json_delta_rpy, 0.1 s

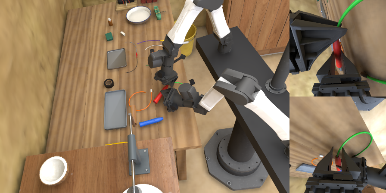R 381 -235 36, 24 21 -95, -50 86 6, 26. L 433 -188 45, 72 -60 -35, -24 26 -94, 21. Camera 575 541 1088, -4 -58 -81, -95 26 -14

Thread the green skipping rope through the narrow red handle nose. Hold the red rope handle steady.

{"right": {"position": {"x": 0.3, "y": 0.5, "z": 0.2}}, "left": {"grip": 0.15}}
